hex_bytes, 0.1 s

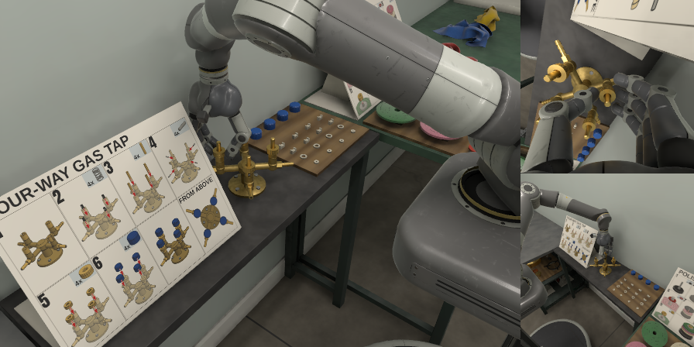R -97 612 889, 0 100 0, -97 0 25, 28, tips 0 -26 176, 30 19 177, 0 26 179, -30 20 177. Base. Camera 727, 0 61 79, 100 0 0

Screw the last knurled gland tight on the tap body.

800800800800800800C168007DD80080084380D8008157FF80083680D800800800
